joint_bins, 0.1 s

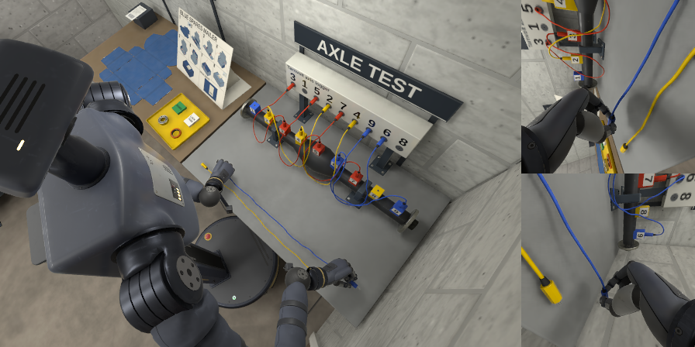R joints 11 58 -66 102 -32 -59 51, 424 -386 57, 31 -67 -67, 91 42 -1, 2, tips 15 35 124, 16 60 125, 7 45 62, -10 42 56, -22 42 51. L joints -26 13 -44 105 -64 -96 48, 215 220 49, -18 71 -69, -97 -26 -2, 2, tips 14 -34 124, 16 -59 125, 7 -44 63, -10 -41 57, -22 -41 52. Torso joints 913. Base. Camera 270 -334 1027, 7 42 -91, 88 -46 -14

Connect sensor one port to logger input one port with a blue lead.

133 127 126 140 136 122 110 0 128 128 128 128 128 128 128 128 128 128 128 128 128 128 128 128 132 131 141 132 126 130 0 128 128 128 128 128 128 128 128 128 128 128 128 128 128 128 129 128 128 128
